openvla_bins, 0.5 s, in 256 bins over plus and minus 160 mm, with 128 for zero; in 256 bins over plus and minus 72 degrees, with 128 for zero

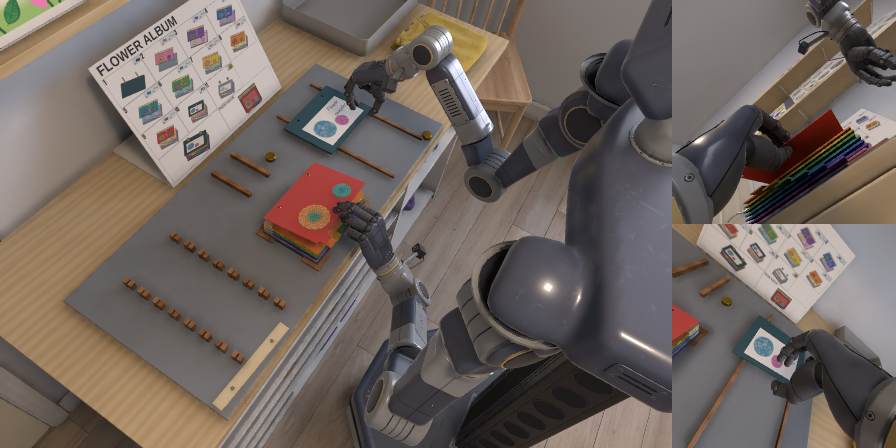R 63 -269 1169, -8 56 83, -84 -48 25, 30, tips 15 24 124, 23 69 125, 7 69 125, -10 40 66, -22 39 59. L 10 -28 1050, -82 -50 27, -14 64 76, 0, tips 14 -42 123, 21 -53 125, 5 -51 125, -10 -43 56, -22 -42 51. Base. Camera 941, 7 -56 -83

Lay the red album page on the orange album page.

128 128 128 128 128 128 79 128 128 128 128 128 128 128 128 128 128 128 128 128 128 128 129 131 131 128 128 128 1 127 147 140 129 118 134 128 118 135 128 128 128 128 128 128 128 128 128
